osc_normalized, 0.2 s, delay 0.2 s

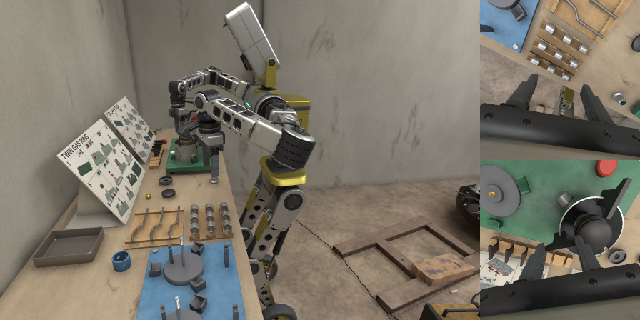R 410 -224 164, 0 0 -100, -49 87 0, 47. L 289 310 205, 0 0 -100, 28 -96 0, 71. Base. Camera 321 1098 571, -14 -91 -40, -99 15 1

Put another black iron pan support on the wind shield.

[0.002, -0.003, 0.000, -0.004, -0.002, -0.002, -0.11, 0.000, 0.000, 0.000, 0.000, 0.000, 0.000, -0.29, 0.000, 0.000, 0.000]
